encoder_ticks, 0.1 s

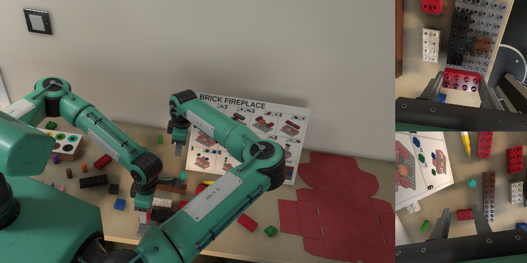R joints 104 28 -109 89 -78 78 -49, 639 -129 130, 0 0 -100, -96 -28 0, 39. L joints 90 0 -99 105 87 -81 31, 399 -126 64, 0 0 -100, -96 -28 0, 62. Torso joints 558. Base. Camera -157 -418 1012, 70 20 -68, 37 -92 11
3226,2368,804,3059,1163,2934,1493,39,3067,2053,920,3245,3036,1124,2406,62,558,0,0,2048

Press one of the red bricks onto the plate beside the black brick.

3218,2367,800,3059,1156,2925,1495,39,3045,2052,887,3240,3003,1147,2409,53,567,0,0,2048
